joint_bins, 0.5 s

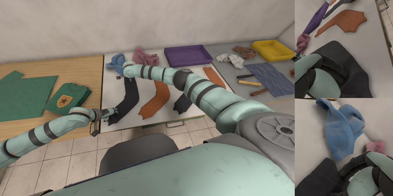R joints 67 18 -69 59 51 -73 90, 615 -37 834, 0 -1 -100, 100 -8 0, 36, tips 13 15 105, 18 63 105, 4 63 105. L joints 33 57 -60 126 57 -57 31, 340 115 833, 0 0 -100, -53 85 0, 35, tips 12 -16 104, 18 -64 105, 4 -63 105. Torso joints 284. Base. Head -15 55. Camera 104 -18 1396, 48 -15 -86, -26 -97 2

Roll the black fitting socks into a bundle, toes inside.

128 128 128 128 128 128 128 63 128 133 127 128 122 128 128 122 128 128 129 128 128 128 128 128 69 128 125 128 128 133 128 128 134 128 128 128 128 128 128 128
